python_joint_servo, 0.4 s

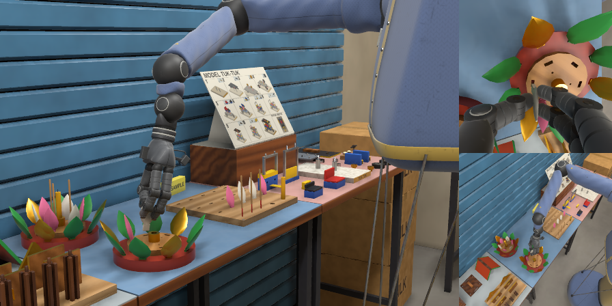R joints 91 34 -112 112 -51 -12 34, 709 -32 85, 16 29 -94, -64 76 12, 1, tips 0 -13 176, 15 11 178, -15 11 178. Torso joints 815. Base. Camera 274 1370 503, 16 -97 -19, -99 -16 -1
arm.servo_j([1.588, 0.597, -1.952, 1.959, -0.891, -0.211, 0.598])
arm.gripper.move(0.001)
arm.move_thumb(0.000, -0.013, 0.176)
arm.move_index(0.015, 0.011, 0.178)
arm.move_middle(-0.015, 0.011, 0.178)
torso.move(0.815)
base.move(0.000, 0.000, 0.000)

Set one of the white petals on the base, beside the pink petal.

arm.servo_j([1.581, 0.597, -1.953, 1.958, -0.886, -0.221, 0.594])
arm.gripper.move(0.000)
arm.move_thumb(0.000, 0.001, 0.170)
arm.move_index(0.015, -0.001, 0.174)
arm.move_middle(-0.015, 0.001, 0.174)
